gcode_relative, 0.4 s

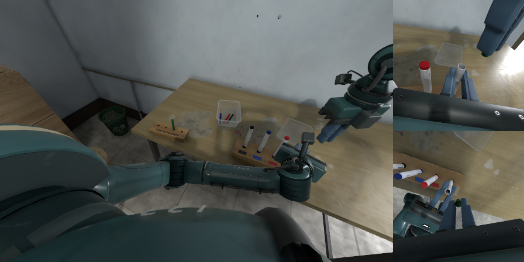R 510 -168 190, 0 0 -100, 54 -84 0, 12. L 514 -141 115, 91 -24 -34, -26 -97 -1, 13. Base. Camera 101 36 496, 62 31 -72, 45 -89 0

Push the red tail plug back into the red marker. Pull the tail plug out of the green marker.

T1 G91 G1 X-8.1 Y-75.4 Z18.3 A0.1 B0.0 C-3.8 S0.0
T2 G91 G1 X4.4 Y0.3 Z78.3 A0.6 B-0.2 C0.0 S0.0
